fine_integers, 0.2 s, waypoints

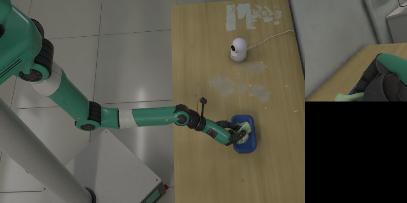R 545 -477 820, 77 -28 -57, -34 -94 0, 0, tips 24 50 152, 26 71 154, 9 56 78. Camera -73 -866 2396, 26 42 -87, 71 -70 -13
54479,-47730,82013,26102,-4573,13601,0,2389,4978,15159,2614,7142,15386,887,5558,7831

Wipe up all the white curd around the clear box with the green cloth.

54398,-48002,83793,26110,-4572,13603,0,2518,7188,14249,2872,4853,14390,881,5551,7882
